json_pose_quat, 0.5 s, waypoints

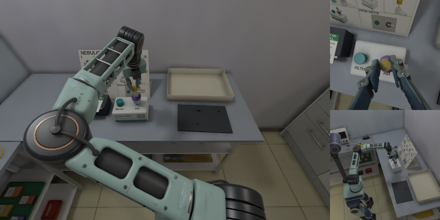R 569 303 224, 33 17 -93, 46 -89 0, 24. Head 1 49. Camera -2 137 690, 66 1 -75, 2 -100 0
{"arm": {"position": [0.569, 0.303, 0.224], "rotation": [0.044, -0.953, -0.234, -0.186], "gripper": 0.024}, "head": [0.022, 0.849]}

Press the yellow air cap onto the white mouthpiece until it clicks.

{"arm": {"position": [0.567, 0.303, 0.210], "gripper": 0.000}}
